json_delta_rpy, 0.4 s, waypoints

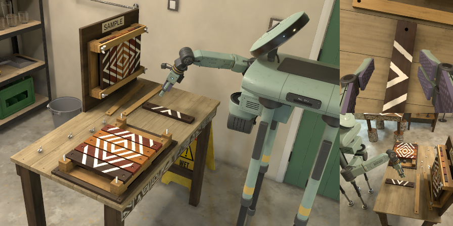R 687 -127 146, 45 0 -90, 15 -99 8, 65. Base. Camera -100 1442 1006, 37 -79 -49, -88 -46 7

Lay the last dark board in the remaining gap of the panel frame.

{"arm": {"position": {"x": 2.2, "y": -21.4, "z": 2.0}, "rotation": {"roll": 4.5, "pitch": -1.4, "yaw": -9.3}}, "base": {"forward": 0.2, "left": 0.1, "turn_left": 0.0}}
